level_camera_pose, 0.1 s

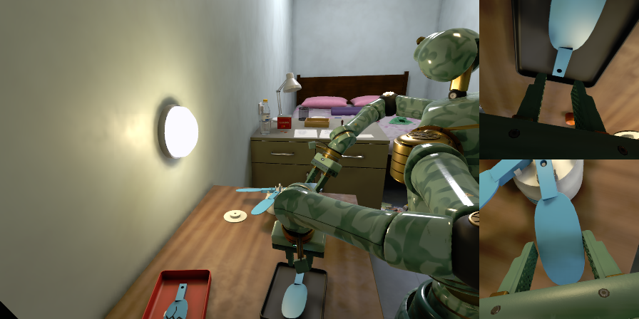R 243 467 972, -54 83 -16, -26 1 96, 55. L 121 471 573, 11 93 35, -94 -1 34, 32. Base. Camera 1317, -2 34 94, 100 5 0
R561617493446583484474501596055 L530618393511593535406499534032 B500500500

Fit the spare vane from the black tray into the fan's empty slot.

L530619393512593535406499534032
